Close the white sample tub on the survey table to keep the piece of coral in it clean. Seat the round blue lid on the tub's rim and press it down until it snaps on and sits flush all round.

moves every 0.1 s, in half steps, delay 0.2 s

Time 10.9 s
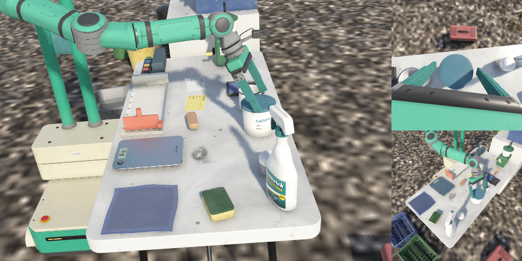C530 R539665575542590489475500403128e413597572

R500492500500500500460
R500498500500500500460
R500506500500500500460
R500510500500500500476
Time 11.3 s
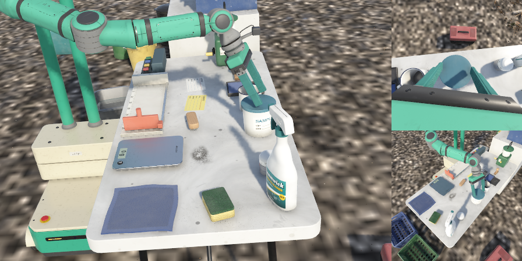C530 R539664575542590489475500403059e413596572

R500510500
R500512500
R500516500
R498516499
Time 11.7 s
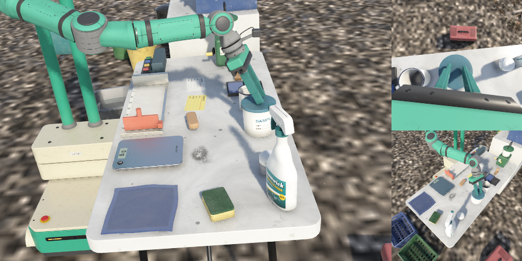C530 R539666575542590489475500403035e413597573

R496522499
R496528501
R496536501
R496540501
